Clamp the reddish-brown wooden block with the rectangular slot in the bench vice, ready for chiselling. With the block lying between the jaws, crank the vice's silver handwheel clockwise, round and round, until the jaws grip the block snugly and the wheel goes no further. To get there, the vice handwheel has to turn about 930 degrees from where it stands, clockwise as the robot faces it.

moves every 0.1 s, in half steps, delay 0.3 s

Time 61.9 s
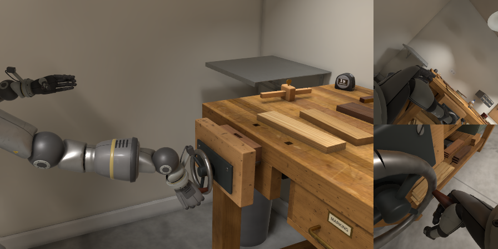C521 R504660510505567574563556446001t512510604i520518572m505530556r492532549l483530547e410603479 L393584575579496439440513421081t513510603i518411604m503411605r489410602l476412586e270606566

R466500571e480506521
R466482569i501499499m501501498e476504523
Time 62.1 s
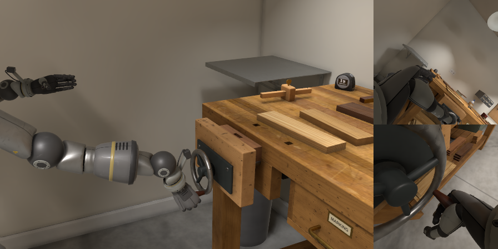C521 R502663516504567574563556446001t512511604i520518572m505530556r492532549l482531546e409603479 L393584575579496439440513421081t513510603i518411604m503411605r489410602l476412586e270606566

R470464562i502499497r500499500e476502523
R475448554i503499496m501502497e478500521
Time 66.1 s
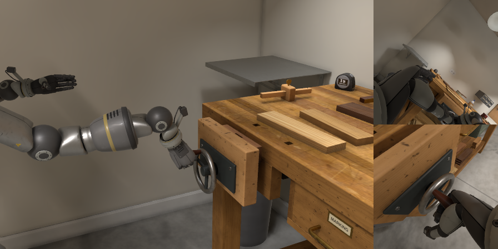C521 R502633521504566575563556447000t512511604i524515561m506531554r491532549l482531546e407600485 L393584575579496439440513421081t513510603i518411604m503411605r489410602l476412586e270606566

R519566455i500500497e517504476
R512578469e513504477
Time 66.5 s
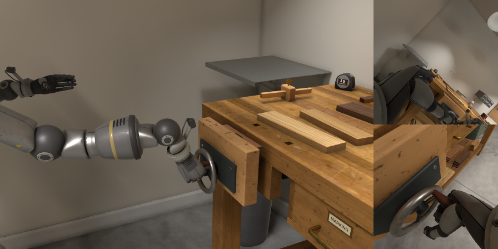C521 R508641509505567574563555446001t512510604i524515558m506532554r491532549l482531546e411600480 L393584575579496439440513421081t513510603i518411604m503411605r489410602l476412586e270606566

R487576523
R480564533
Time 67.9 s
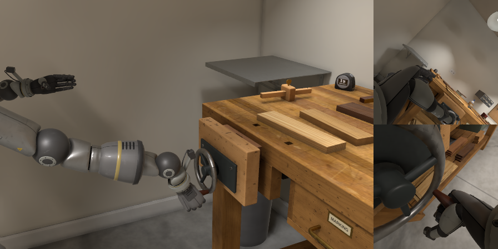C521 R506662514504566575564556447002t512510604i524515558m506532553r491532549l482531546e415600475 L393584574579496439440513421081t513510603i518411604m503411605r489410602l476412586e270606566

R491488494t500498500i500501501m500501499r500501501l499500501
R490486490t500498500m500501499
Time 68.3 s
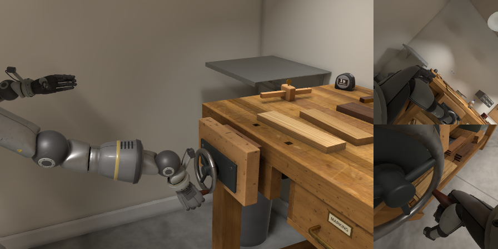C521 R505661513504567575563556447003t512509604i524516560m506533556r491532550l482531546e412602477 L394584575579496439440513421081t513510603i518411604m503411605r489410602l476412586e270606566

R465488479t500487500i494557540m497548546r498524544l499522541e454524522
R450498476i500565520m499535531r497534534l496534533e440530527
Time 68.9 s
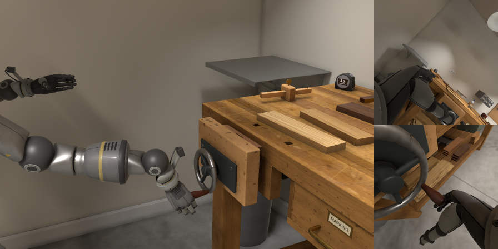C521 R495659507504567574563556446070t512494605i518584604m504569604r489560600l479561594e399609483 L393584575579496439440513421081t513510603i518411604m503411605r489410602l476412586e270606566

Rt500502500i499494501r500507501l499506498
Rt500502500m500501500l499505498
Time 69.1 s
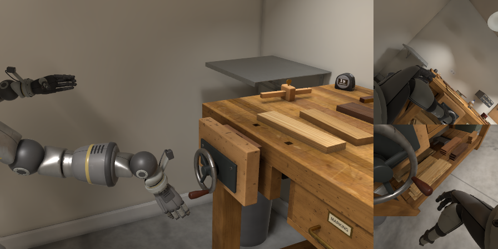C521 R487658504504567574563556446069t512496605i518582604m504573605r490569601l478570593e391611486 L393584575579496439440513421081t513510603i518411604m503411605r489410602l476412586e270606566

Rt500503500
Rt500503500m500501500r500501500
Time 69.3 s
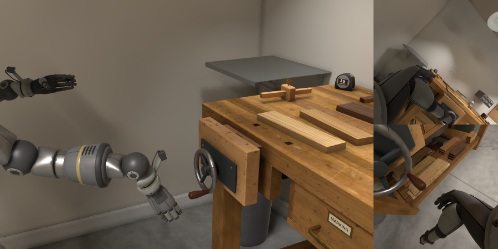C521 R486658503505567574563556446067t512496605i518577606m504575606r489575602l478574592e389612486 L393584575579496439440513421081t513510603i518411604m503411605r489410602l476412586e270606566

Rt500503500
Rt500503500
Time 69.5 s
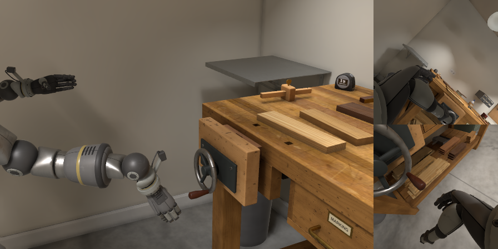C521 R486658503504567574563556446065t512498605i517576605m504576605r489576602l478574592e389612486 L393584575579496439440513421081t513510603i518411604m503411605r489410602l476412586e270606566

hold
hold
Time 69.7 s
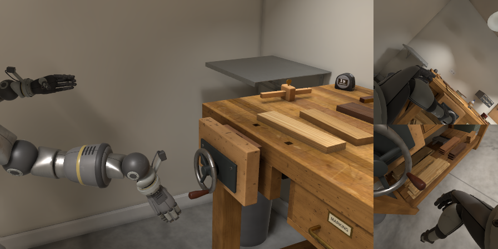C521 R486658503504567574563556446064t512500605i517576605m504576606r489577602l478575592e389612486 L393584575579496439440513421081t513510603i518411604m503411605r489410602l476412586e270606566

hold
hold
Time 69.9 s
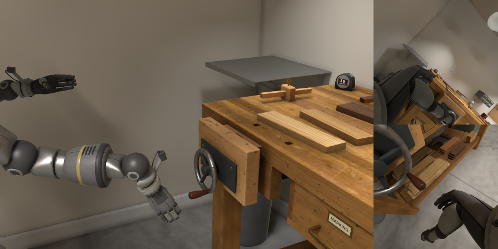C521 R486658503504567574563556446062t513502605i517576605m504576606r489577602l478575592e389612486 L393584575579496439440513421081t513510603i518411604m503411605r489410602l476412586e270606566

hold
hold
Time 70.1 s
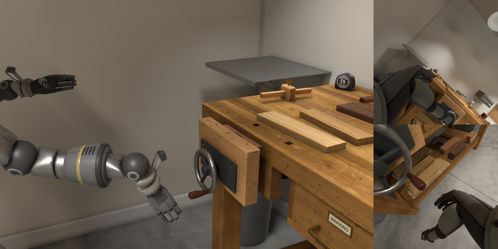C521 R486658503504567574563556446062t513502605i517576605m504576606r489577602l478575592e389612486 L393584575579496439440513421081t513510603i518411604m503411605r489410602l476412586e270606566

done
